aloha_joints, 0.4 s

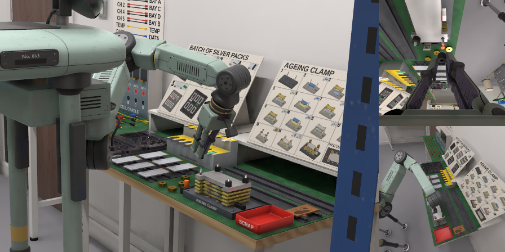R joints -48 122 78 123 66 110 17, 575 -23 951, 3 49 -87, -100 5 0, 16. Torso joints 583. Base. Camera -547 -1298 1424, 63 74 -23, 77 -64 4
[-0.831, 2.133, 1.367, 2.150, 1.147, 1.914, 0.304, 0.14, 0.583, 0.000, 0.000, 0.000]

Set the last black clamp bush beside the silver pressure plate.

[-0.799, 2.118, 1.408, 2.156, 1.150, 1.888, 0.262, 0.11, 0.583, 0.000, 0.000, 0.000]
